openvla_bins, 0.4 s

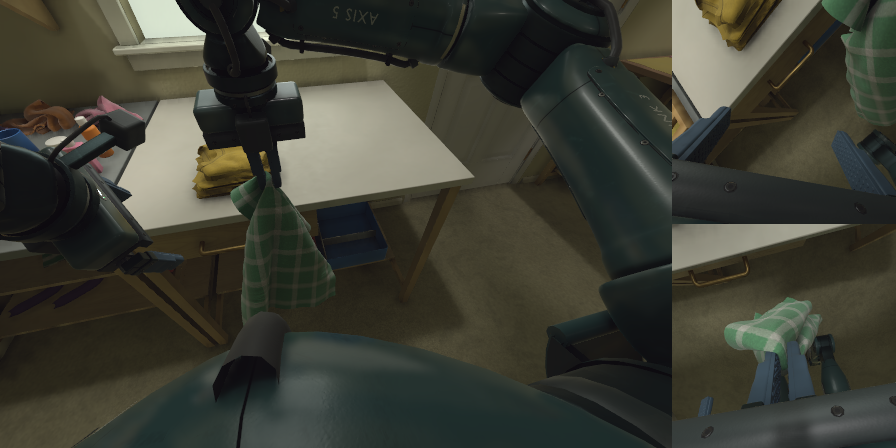R -96 -66 372, -1 61 79, 97 -18 15, 9. L -252 5 339, -12 18 98, 66 75 -6, 106. Base. Head -14 48. Camera 1225, 0 -66 -75

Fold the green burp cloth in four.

128 128 128 128 128 128 14 128 128 128 128 128 128 247 88 151 128 128 128
